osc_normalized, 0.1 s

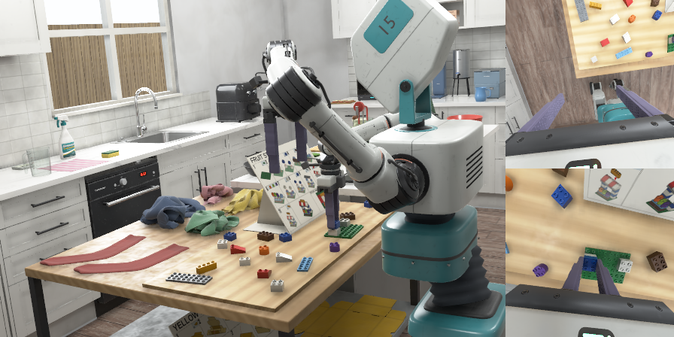R 451 -312 60, 0 -1 -100, 7 -100 1, 30. L 326 181 371, 0 0 -100, 0 -100 0, 128. Base. Camera -375 1425 657, 53 -82 -20, -85 -53 -8

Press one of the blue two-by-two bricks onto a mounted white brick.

[-0.005, -0.001, 0.000, 0.000, 0.000, 0.000, 0.70, 0.000, 0.000, 0.000, 0.000, 0.000, 0.000, -1.00, 0.000, 0.000, 0.000]
